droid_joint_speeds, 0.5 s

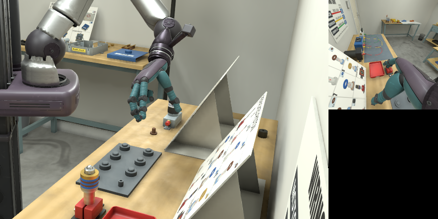R joints -25 35 -64 114 -24 44 145, 352 -327 229, 25 -47 -85, -87 -49 2, 96, tips 15 -12 123, 24 106 124, 6 106 125, -10 40 66, -21 39 60. Torso joints 752. Base. Camera 174 -1147 536, 21 92 -34, 98 -19 8

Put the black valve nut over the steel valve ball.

[0.00, 0.00, 0.00, 0.00, 0.00, 0.00, 0.00, 0.00, 0.000, 0.000, 0.000, 0.000, 0.000, 0.000, 0.000, 0.000, 0.000, 0.000, 0.000, 0.000, 0.000, 0.000, 0.000, 0.000, 0.251, 0.125, -0.368]
